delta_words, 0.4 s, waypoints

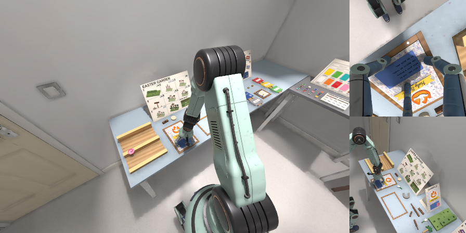R 58 716 407, -12 99 -5, -86 -8 50, 81, tips 0 -49 147, 40 24 147, -43 24 147. Base. Camera 734, 0 75 67, 100 0 0

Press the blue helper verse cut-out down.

R left 16 up 7 away 21 tipaway 6 close 3t500501500i500500500m502499500
